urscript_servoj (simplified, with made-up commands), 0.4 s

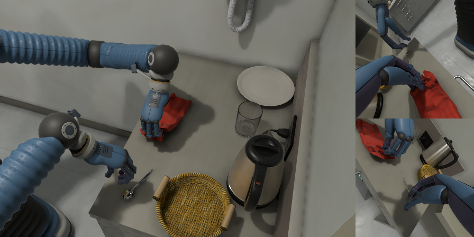R joints 98 11 -91 104 -122 75 -111, 639 231 832, -5 -3 -100, 87 48 -5, 20, tips 15 24 144, 23 59 142, 6 59 142, -11 60 137. L joints 39 52 -11 107 90 -98 -46, 644 429 813, -1 5 -100, -20 98 5, 0, tips 14 -29 145, 23 -43 142, 6 -43 142, -11 -42 138. Torso joints 234. Camera 1013 -76 1613, -31 56 -77, 88 48 -1
right: servoj([1.7185, 0.1888, -1.5915, 1.8235, -2.1323, 1.3104, -1.9299])
right: rq_move(210)
right: set_thumb([0.015, 0.024, 0.144])
right: set_index([0.023, 0.059, 0.142])
right: set_middle([0.006, 0.059, 0.142])
right: set_ring([-0.011, 0.060, 0.137])
left: servoj([0.6840, 0.9127, -0.1914, 1.8729, 1.5743, -1.7128, -0.7979])
left: rq_move(255)
left: set_thumb([0.014, -0.029, 0.145])
left: set_index([0.023, -0.043, 0.142])
left: set_middle([0.006, -0.043, 0.142])
left: set_ring([-0.011, -0.042, 0.138])
set_torso([0.234])

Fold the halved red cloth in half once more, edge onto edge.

right: set_thumb([0.015, 0.024, 0.145])
right: set_ring([-0.010, 0.060, 0.137])
left: servoj([0.6421, 0.8938, -0.0745, 1.8429, 1.7128, -1.6688, -0.8284])
left: rq_move(254)
left: set_thumb([0.015, -0.040, 0.144])
left: set_index([0.021, -0.037, 0.139])
left: set_middle([0.006, -0.041, 0.141])
